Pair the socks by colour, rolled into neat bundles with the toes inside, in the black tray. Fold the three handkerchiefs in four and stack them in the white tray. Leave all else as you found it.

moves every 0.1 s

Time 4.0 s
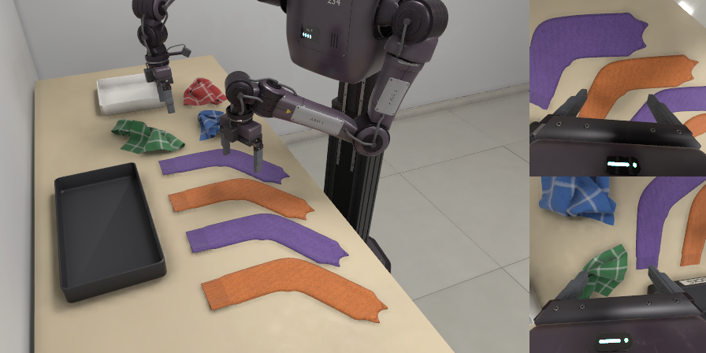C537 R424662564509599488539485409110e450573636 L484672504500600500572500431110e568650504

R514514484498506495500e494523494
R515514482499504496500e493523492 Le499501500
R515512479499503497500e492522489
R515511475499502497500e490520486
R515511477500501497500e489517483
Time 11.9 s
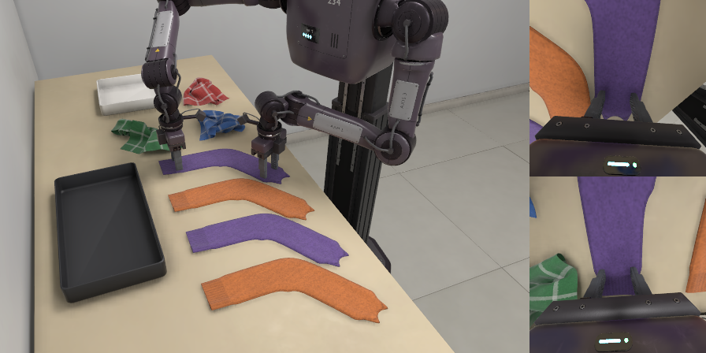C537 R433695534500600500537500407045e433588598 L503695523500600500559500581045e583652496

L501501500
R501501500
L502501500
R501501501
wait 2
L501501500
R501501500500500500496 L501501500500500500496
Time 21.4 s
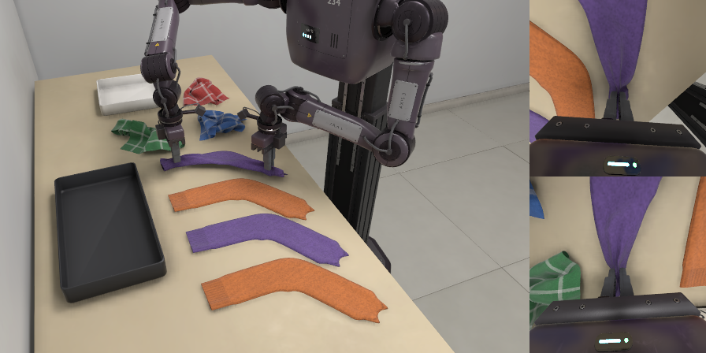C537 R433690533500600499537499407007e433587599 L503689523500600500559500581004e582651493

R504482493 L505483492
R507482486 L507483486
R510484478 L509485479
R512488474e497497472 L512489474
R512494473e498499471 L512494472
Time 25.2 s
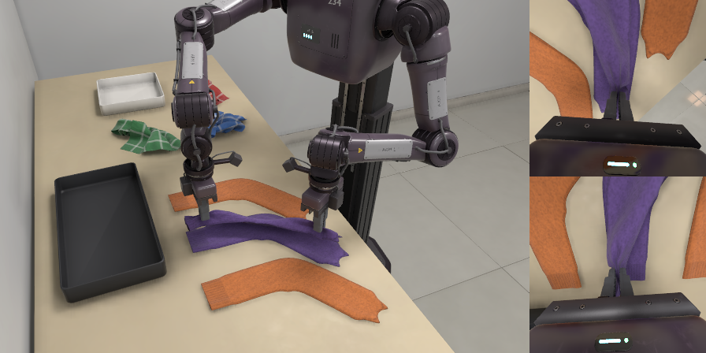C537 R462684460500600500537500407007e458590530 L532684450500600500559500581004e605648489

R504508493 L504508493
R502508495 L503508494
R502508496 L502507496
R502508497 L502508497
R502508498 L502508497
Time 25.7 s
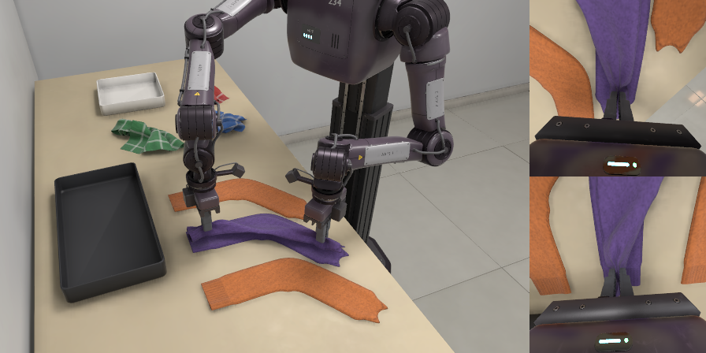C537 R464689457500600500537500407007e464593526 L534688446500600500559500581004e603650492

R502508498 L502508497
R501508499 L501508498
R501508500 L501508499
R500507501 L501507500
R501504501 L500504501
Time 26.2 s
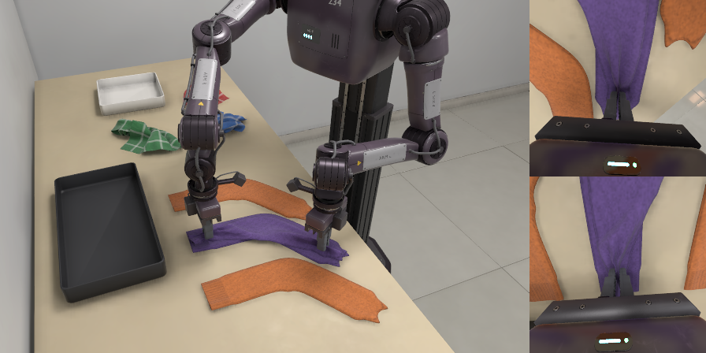C537 R464693455500600500537500407007e468596524 L535693445500600500559500581004e601651495

hold
hold
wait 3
R499499503
R499499504
R500499503
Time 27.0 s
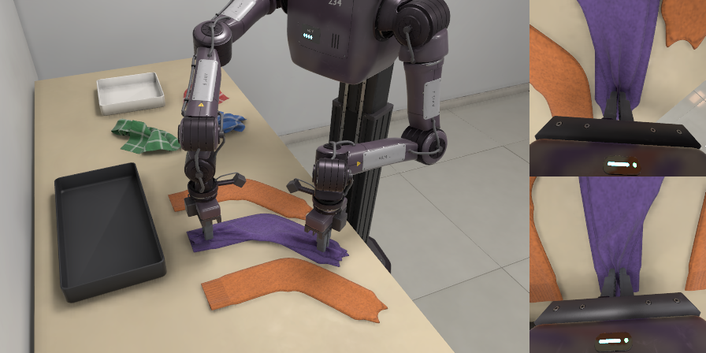C537 R464694455500600500537500407007e468596524 L534694445500600500559500581004e601651496

hold
hold
R501501502 L500501501
R500502502500500500510 L500502502500500500510
R500502503500500500504 L500501502500500500507
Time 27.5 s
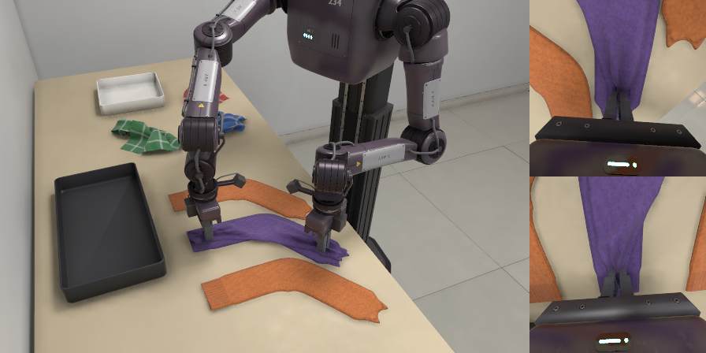C537 R464694455500600500537500407007e469597524 L534694445500600500559500581004e600651496

L500500501
hold
hold
hold
R500501502500500500511 L500500501500500500512
hold
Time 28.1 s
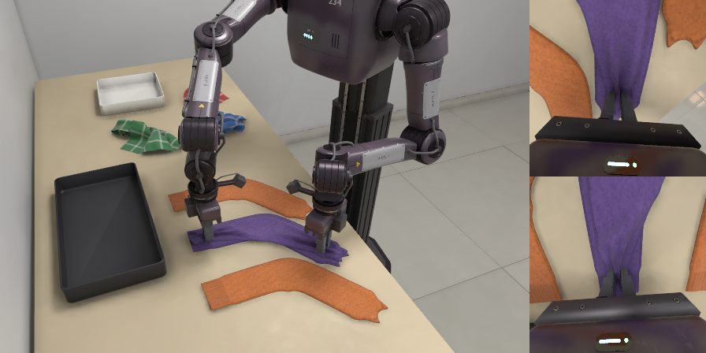C537 R464694455500600500537500407011e469597524 L534694445500600500559500581011e600651496

hold
hold
hold
hold
R500501503500500500512 L500500502500500500511
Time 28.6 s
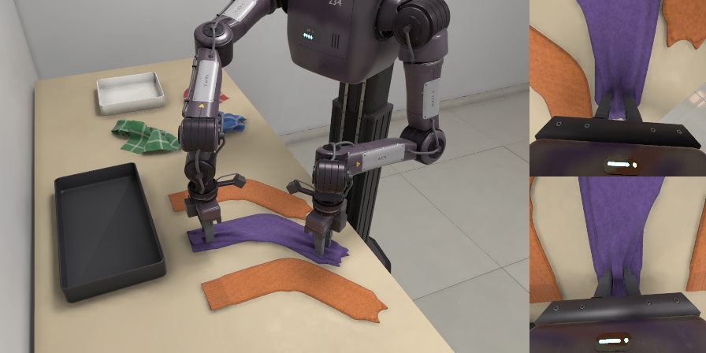C537 R464694455500600500537500407029e469597524 L534694445500600500559500581030e600651496

hold
R501501502500500500511 L500500501499500500511
hold
L500500501500500500500
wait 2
R500500503 L500499501
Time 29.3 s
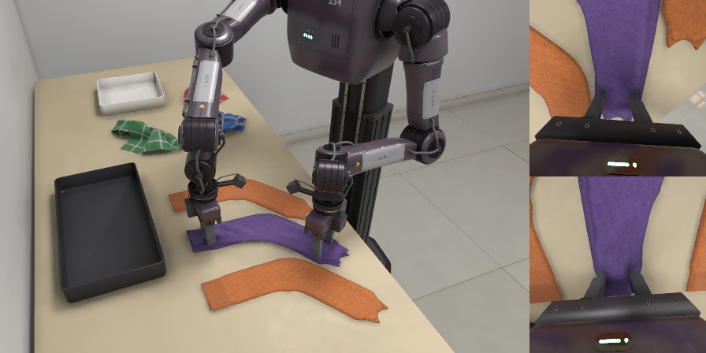C537 R464694455500600500537500407044e469597524 L534695445500600500559500581044e600651496

R500499503 L500498501
R500497503 L500495501
R500492504 L500491501e501498490
R499485505 L500486501
R498480506 L500480502
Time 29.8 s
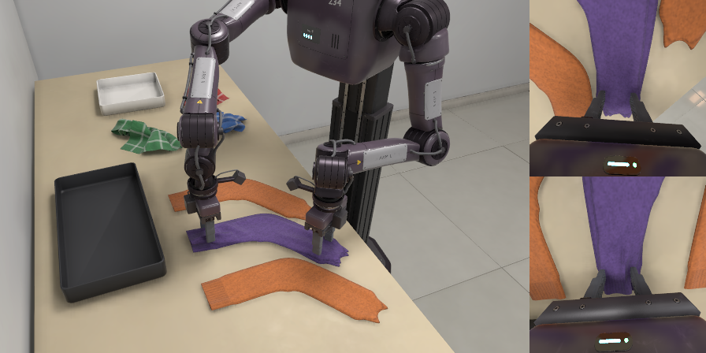C537 R464691456500600500537500407044e466595525 L534691445500600500559500581045e602650493

R498476508e486484506 L500475502
R499474508 L500475501
R499483506 L501484501
hold
R500499501 L500499501
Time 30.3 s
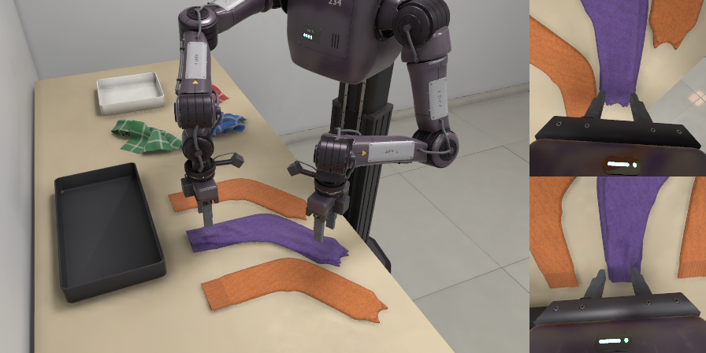C537 R463682458500600500537500407044e459589528 L535682445500600500559500581045e605648487

hold
R500499502 B500501500
B503507500
B509519500
B515532499
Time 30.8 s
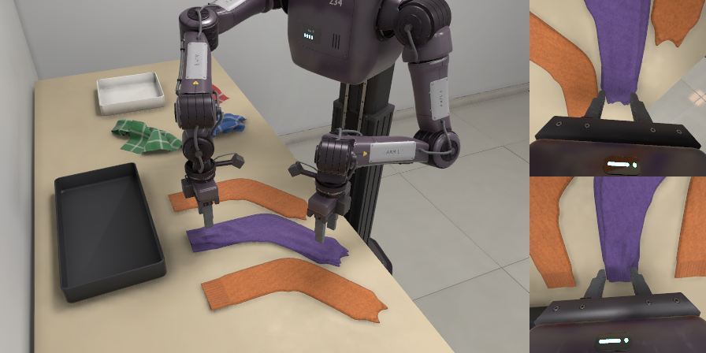C537 R464681456500600499537499407044e461589525 L535681442500600499559500581045e606648484

B519542499
B522549500
B523552500
B522550499
B520544499
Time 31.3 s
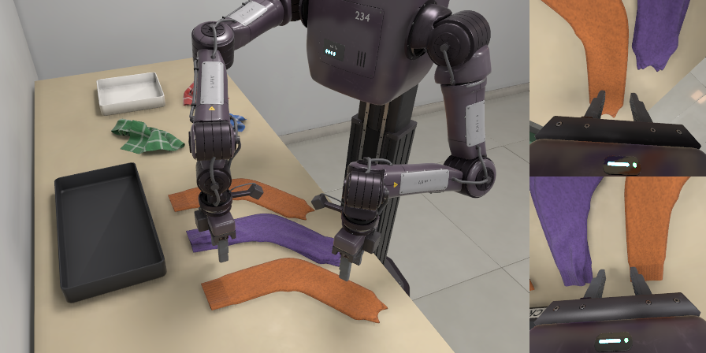C537 R476682428500600500537500407044e472589498 L547682414500600500559500581045e617648457

B516536499
B511525500
B505511500
hold
hold
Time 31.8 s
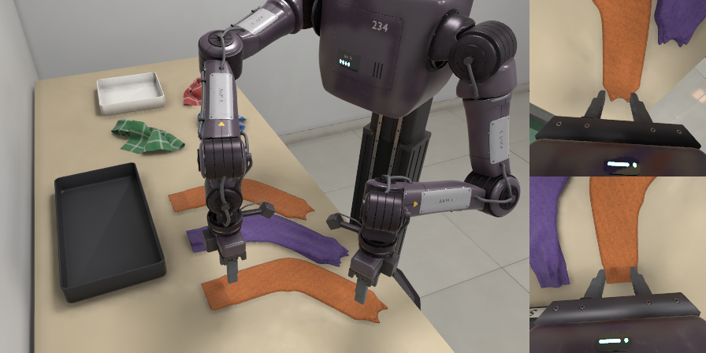C537 R480682416500600500537500407044e476589487 L551682402500600500559500581045e621648445

hold
hold
hold
hold
hold
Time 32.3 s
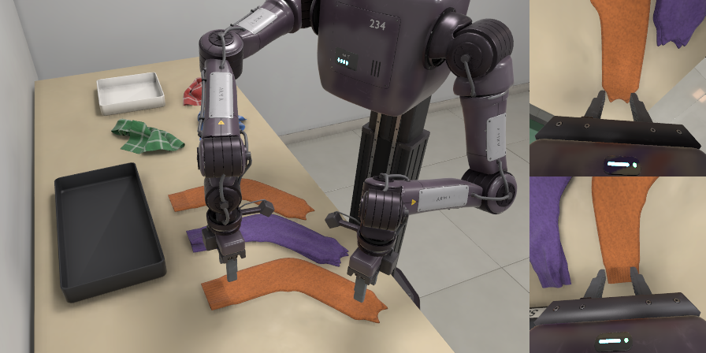C537 R480682416500600500537500407044e477589487 L551682403500600500559500581045e621648445

hold
hold
R500510498 L499511505
R499522495 L498522507
R500523495 L499523507
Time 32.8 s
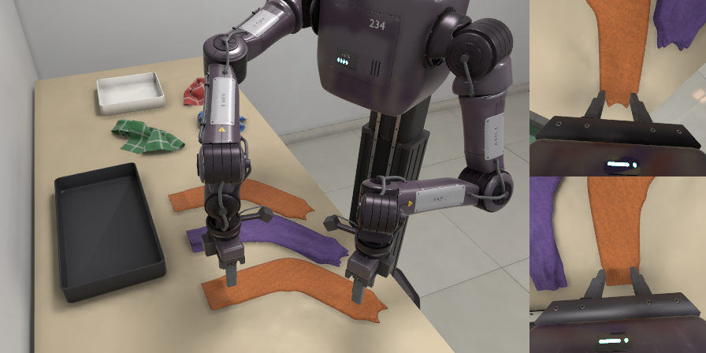C537 R479687415500600500537500407044e480592485 L551687404500600500559500581045e620649449

R499518497 L499519505
R500514500 L500514503
R500510502 L500510503
R500507502 L500507502
R500505502 L500505501
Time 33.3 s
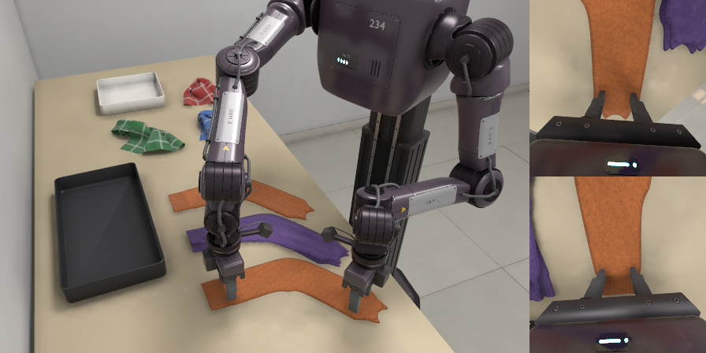C537 R479695414500600500537500407044e486597482 L550695406500600500559500581045e618651454

hold
L500501501
R500502502500499500496 L500501500500500499496
hold
L500501501
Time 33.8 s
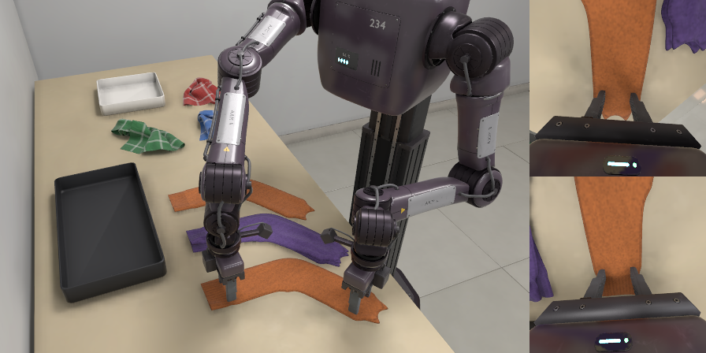C537 R479695414500600500538500407044e486597482 L550695406500600500559500581045e618651454

hold
L500501501500500500497
R501501503500500500497
hold
hold
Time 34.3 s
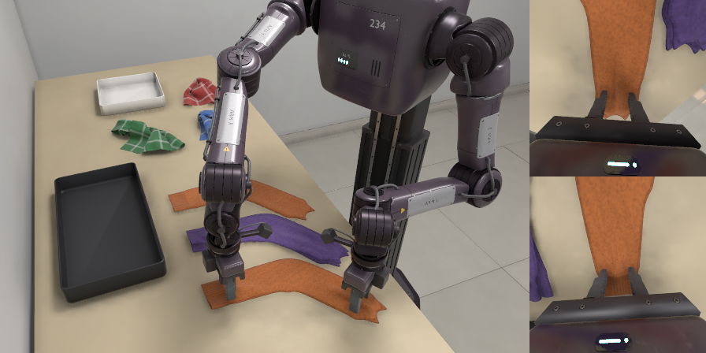C537 R479695414500600500538500407038e486597482 L550695405500600500559500581038e618651454

R501501503500500500496 L501501501500500500496
hold
L500501502
hold
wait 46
R500501503500501500496 L500501501500500500496
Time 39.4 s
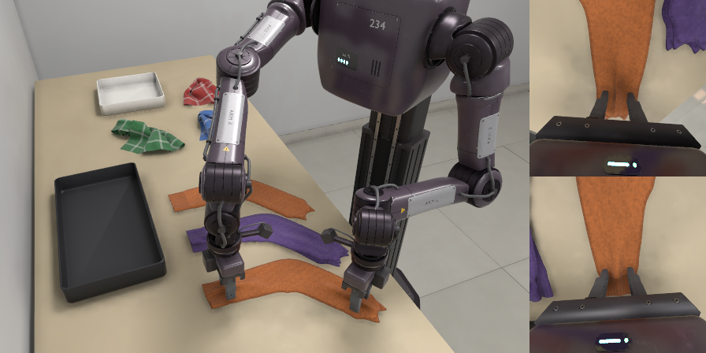C537 R479695414500600499538500407034e485597482 L550695405500600500559500581034e618651454

hold
hold
R501501503500500500496
L501501502500500500497
hold
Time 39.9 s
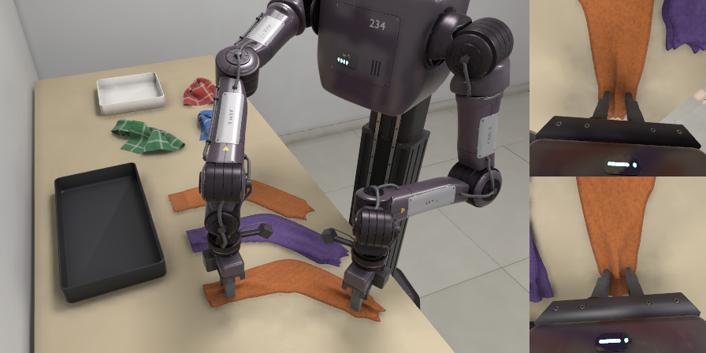C537 R479695414499600499537500407027e485597483 L550695405500600500559500581027e618651454

hold
R500501503501500499496 L500501501500500500496
hold
R501501502500500500497 L500500501500500499497
hold
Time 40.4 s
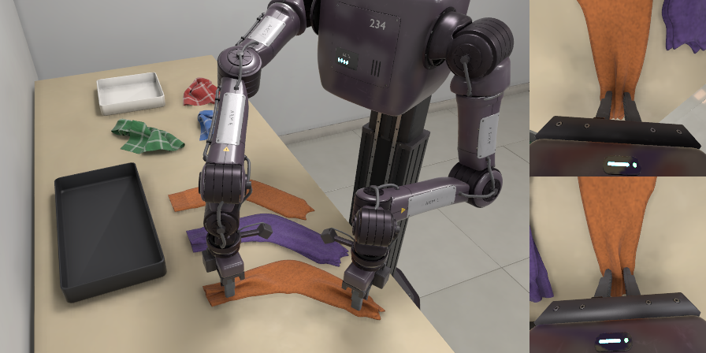C537 R479695414500600500537500407021e486597482 L550695405500600500559500581020e618651454

hold
hold
R500501503500500500496 L500501502500500500496
hold
hold
L501500501
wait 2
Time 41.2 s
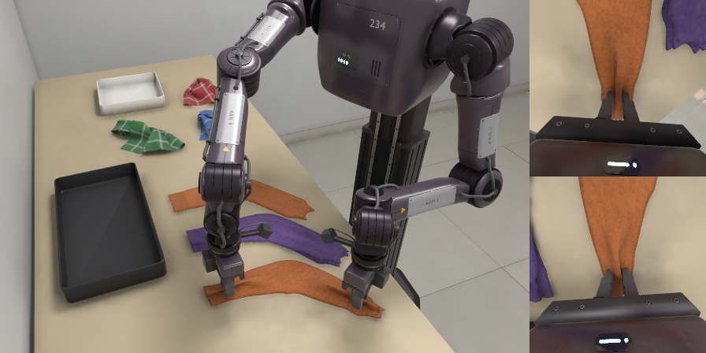C537 R479695414500600500537500407017e486597482 L550695405500600500559500581016e618651454

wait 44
R501501503500500500496 L500500501500500500496
hold
hold
hold
hold
R500501503500500500497
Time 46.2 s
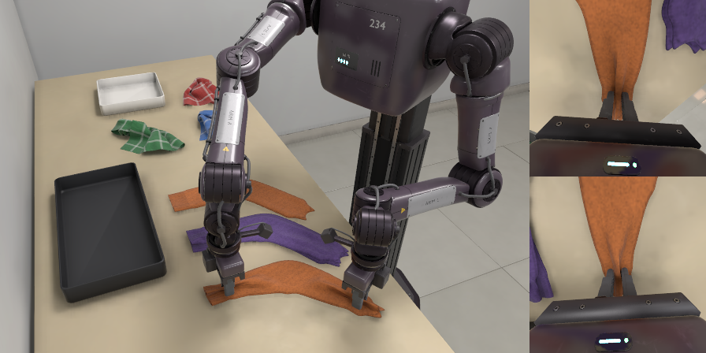C537 R479695414500600500537500407010e486597482 L550695405500600500559500581013e618651454

L500500501500500500496
hold
hold
hold
R500501503500500500497 L500500502500500500497
L500500502500500500506
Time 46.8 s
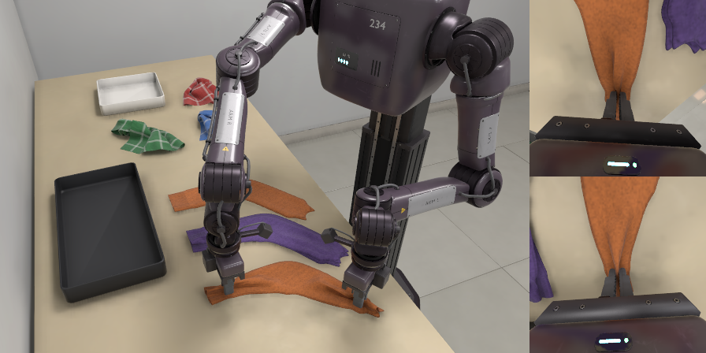C537 R479695414500600499537499407006e485597482 L550695405500600500559500581005e618651454

hold
L500500501
R500501503500500500497 L500500501500500500497
L500500501500500500497
hold
hold
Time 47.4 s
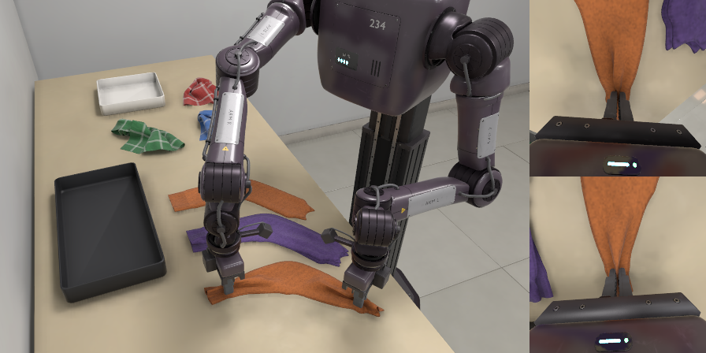C537 R479695414500600499537499407004e485597483 L550695405500600500559500581004e618651454

hold
R500501503501500500506
hold
L500500501500500500506
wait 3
R500500503
hold
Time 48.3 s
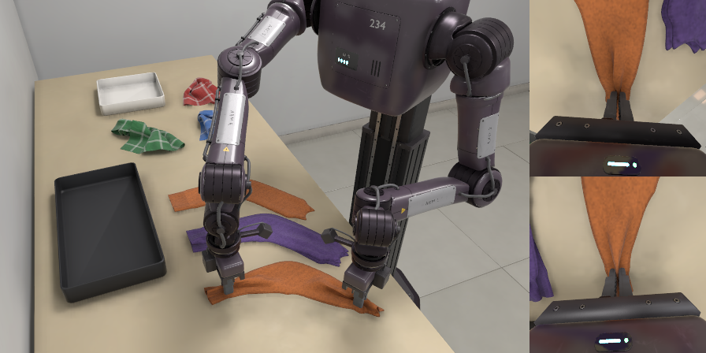C537 R479695414500600500538500407004e486597482 L550695405500600500559500581004e618651454

hold
R501493503 L500492501
R501486503 L500485501
R500482502 L500482501
R500481503 L500482503
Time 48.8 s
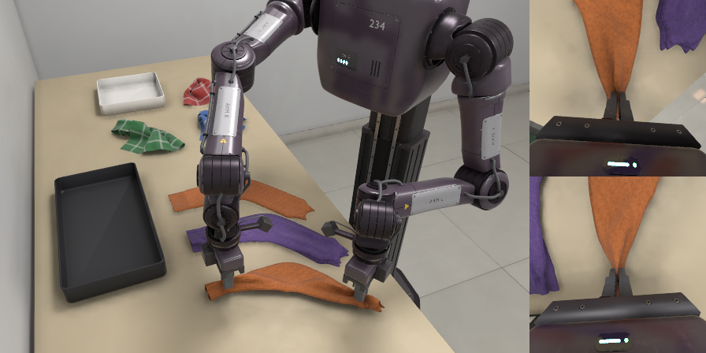C537 R479689414500600500537500407004e483594483 L550689405500600500559500581004e620650451

R499479507 L498479506
R496477512 L496478511
R494480517e479487515 L494480516
R492485521e477489518 L493484520e499501502
R492492524 L492491523e498503508
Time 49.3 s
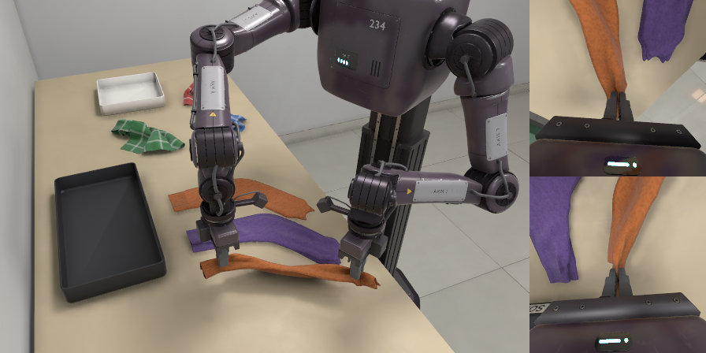C537 R477680420500600500537500407004e472588491 L548680412500600500559500581004e622648446

R491497526500500500500 L491498526e498501504
R489499528 L489500528e498500499
R488500531 L488500531e497500498
R487500535 L487499534e495501497
R487499537 L486499536e493501497
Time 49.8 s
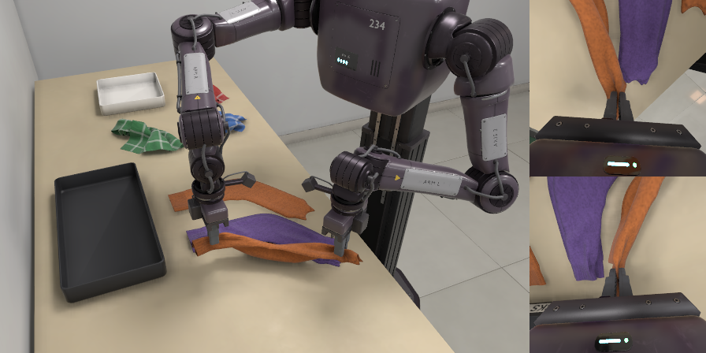C537 R470679438500600500537500407004e460587506 L541679429500600500559500581004e622648446

R486499539 L486499538
R485500540 L485499540
R485500541 L485500541
R485499542 L484500541
R485500542 L485500542
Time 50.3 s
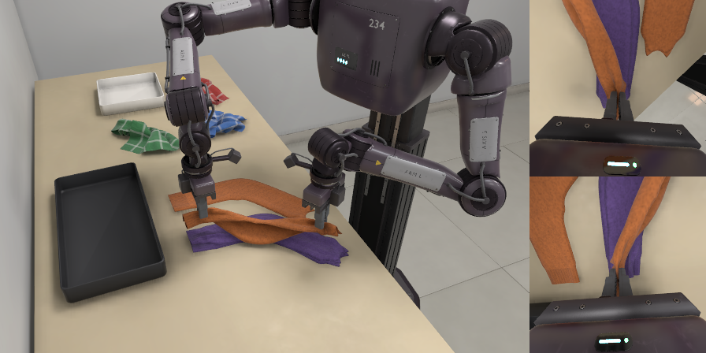C537 R461679461500600500537500407004e451586527 L532680452500600500559500581004e616648444

R485500541e493494538 L485499541
R486499540 L486499539
R486499538 L486500538
R487500536 L487500537
R488500534 L488499535
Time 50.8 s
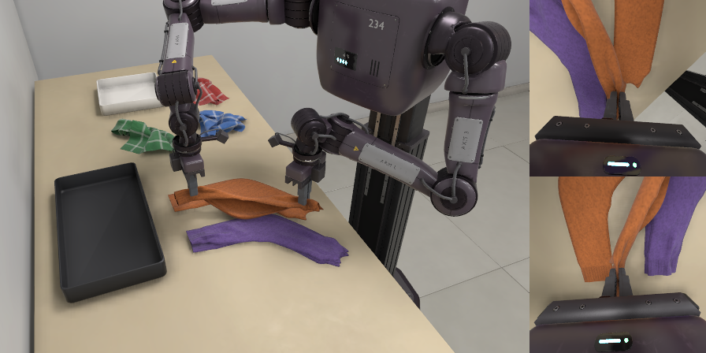C537 R453680480500600500537500407004e449584549 L524680471500600500559500581004e604650446

R490499531 L490499531
R491499528 L491499527
R493499523 L493499523
R494499520 L494500520
R495500517 L496501517
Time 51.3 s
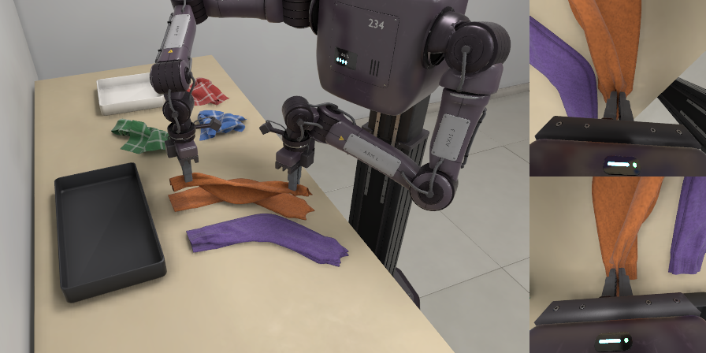C537 R447680496500600500537500407004e451583563 L518680487500600500559500581004e594650450

R497501514 L497501515
R498501512 L498501513
R499502512 L499502511
R500503510 L500503510
R500503508 L500503508
